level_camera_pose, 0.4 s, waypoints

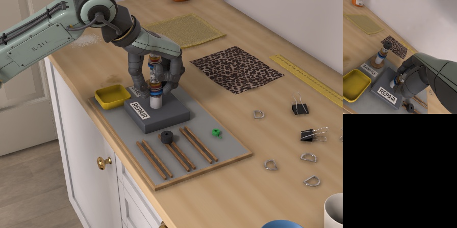R -49 600 986, 0 100 0, 85 0 52, 25, tips 19 33 149, 31 78 150, 8 77 149, -14 48 74. Camera 1582, -1 56 83, 100 2 0
R488650497500600500585500552025t500500500i500500500m500500500r500500500

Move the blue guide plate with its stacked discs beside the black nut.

R488649497500600500585500552011t501509498i499493498m500496499r500501495
